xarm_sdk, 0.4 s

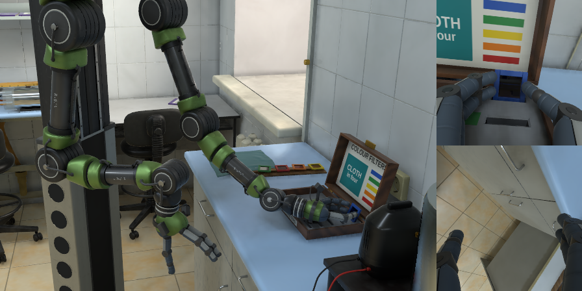R 400 -221 41, 52 0 -85, 85 0 52, 126, tips 0 -75 146, 12 74 147, -12 74 147. L 718 220 53, 77 63 -14, 63 -77 0, 35, tips 0 26 145, 12 -25 146, -12 -26 146. Base. Camera 914 -1230 759, -38 86 -33, 91 40 1
right.set_servo_cartesian([400.2, -220.5, 41.3, 148.4, -0.1, 90.1])
right.set_gripper_position(850)
right.move_thumb(0.0, -74.9, 145.6)
right.move_index(11.5, 73.7, 146.7)
right.move_middle(-11.5, 73.7, 146.7)
left.set_servo_cartesian([718.5, 219.7, 53.0, 179.7, -82.2, 39.5])
left.set_gripper_position(233)
left.move_thumb(0.0, 26.3, 144.9)
left.move_index(11.5, -25.1, 146.0)
left.move_middle(-11.5, -25.8, 146.2)
base.move(0.0, 0.0, 0.0)

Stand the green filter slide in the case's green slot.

right.set_servo_cartesian([400.3, -220.3, 41.3, 148.4, -0.1, 90.1])
right.move_index(11.5, 73.6, 146.8)
right.move_middle(-11.5, 73.6, 146.8)
left.set_servo_cartesian([718.9, 220.2, 52.8, 179.3, -81.2, 39.9])
left.set_gripper_position(379)
left.move_thumb(0.0, 38.4, 145.5)
left.move_index(11.5, -37.4, 146.6)
left.move_middle(-11.5, -37.5, 146.8)
base.move(0.0, -0.2, 0.0)
